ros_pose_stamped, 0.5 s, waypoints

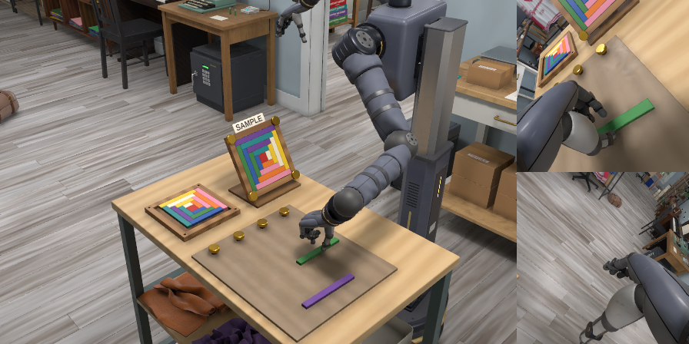R 438 54 391, 0 0 -100, 100 0 0, 96, tips 15 -12 123, 21 106 124, 4 106 125, -13 107 122, -28 104 102. L -87 609 39, 1 0 -100, -99 15 0, 13, tips 15 -27 124, 15 -67 125, 6 -44 74, -10 -40 66, -21 -39 59. Base. Camera -774 1639 992, 57 -65 -51, -76 -65 -2
right_pose: {position: {x: 0.4381, y: 0.0543, z: 0.3908}, orientation: {x: -0.707, y: -0.707, z: 0.000, w: 0.000}}
right_gripper: {position: 0.0960}
right_thumb: {thumb_x: 0.0149, thumb_y: -0.0120, thumb_z: 0.1231}
right_index: {index_x: 0.0211, index_y: 0.1056, index_z: 0.1242}
right_middle: {middle_x: 0.0039, middle_y: 0.1063, middle_z: 0.1253}
right_ring: {ring_x: -0.0126, ring_y: 0.1067, ring_z: 0.1216}
right_little: {little_x: -0.0282, little_y: 0.1043, little_z: 0.1022}
left_pose: {position: {x: -0.0874, y: 0.6087, z: 0.0387}, orientation: {x: -0.653, y: 0.757, z: -0.001, w: 0.003}}
left_gripper: {position: 0.0128}
left_thumb: {thumb_x: 0.0152, thumb_y: -0.0273, thumb_z: 0.1241}
left_index: {index_x: 0.0154, index_y: -0.0666, index_z: 0.1250}
left_middle: {middle_x: 0.0065, middle_y: -0.0435, middle_z: 0.0742}
left_ring: {ring_x: -0.0100, ring_y: -0.0402, ring_z: 0.0660}
left_little: {little_x: -0.0212, little_y: -0.0392, little_z: 0.0591}
base: {forward: 0.0000, left: 0.0000, turn_left: 0.000}

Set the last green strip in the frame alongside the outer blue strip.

right_pose: {position: {x: 0.4378, y: 0.0539, z: 0.3911}, orientation: {x: -0.707, y: -0.707, z: 0.000, w: 0.000}}
left_pose: {position: {x: -0.0890, y: 0.6084, z: 0.0218}, orientation: {x: -0.654, y: 0.757, z: 0.000, w: 0.002}}
left_gripper: {position: 0.0127}
left_thumb: {thumb_x: 0.0153, thumb_y: -0.0273, thumb_z: 0.1241}
left_index: {index_x: 0.0153, index_y: -0.0662, index_z: 0.1249}
left_middle: {middle_x: 0.0057, middle_y: -0.0436, middle_z: 0.0742}
left_ring: {ring_x: -0.0102, ring_y: -0.0410, ring_z: 0.0652}
left_little: {little_x: -0.0209, little_y: -0.0391, little_z: 0.0591}
base: {forward: 0.0000, left: 0.0001, turn_left: 0.000}
